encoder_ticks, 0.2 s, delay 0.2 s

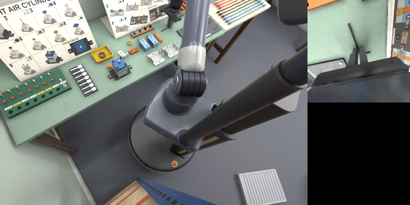R joints 58 60 64 0 55 -128, 358 -477 813, 0 0 -100, 94 -33 0, 9. Torso joints 490. Base. Camera 75 399 1608, 10 -40 -91, -85 -51 13
2707,2734,2780,2047,2675,588,9,490,0,0,2048

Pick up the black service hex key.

2707,2734,2780,2047,2675,587,0,490,0,0,2048
